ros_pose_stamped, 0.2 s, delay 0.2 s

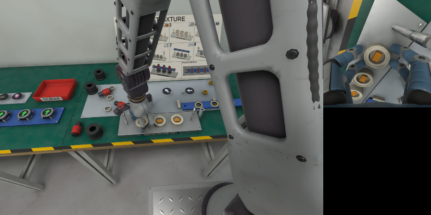R 645 246 31, 0 0 -100, 86 51 0, 53, tips 19 -35 146, 18 34 146, -18 34 146, -18 -35 146. Base. Head -4 51. Camera 298 185 546, 63 -4 -78, -7 -100 0
pose: {position: {x: 0.6450, y: 0.2461, z: 0.0309}, orientation: {x: -0.495, y: -0.869, z: -0.002, w: 0.002}}
gripper: {position: 0.0532}
thumb: {thumb_x: 0.0189, thumb_y: -0.0348, thumb_z: 0.1464}
index: {index_x: 0.0184, index_y: 0.0343, index_z: 0.1465}
middle: {middle_x: -0.0184, middle_y: 0.0342, middle_z: 0.1463}
ring: {ring_x: -0.0184, ring_y: -0.0346, ring_z: 0.1462}
base: {forward: 0.0000, left: 0.0000, turn_left: 0.000}
head: {pan: -0.066, tilt: 0.887}

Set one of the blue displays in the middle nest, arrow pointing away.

pose: {position: {x: 0.6523, y: 0.2487, z: 0.0695}, orientation: {x: -0.511, y: -0.860, z: -0.002, w: 0.001}}
gripper: {position: 0.0433}
thumb: {thumb_x: 0.0179, thumb_y: -0.0299, thumb_z: 0.1464}
index: {index_x: 0.0184, index_y: 0.0293, index_z: 0.1464}
middle: {middle_x: -0.0184, middle_y: 0.0293, middle_z: 0.1463}
ring: {ring_x: -0.0184, ring_y: -0.0296, ring_z: 0.1462}
base: {forward: 0.0000, left: 0.0001, turn_left: 0.000}
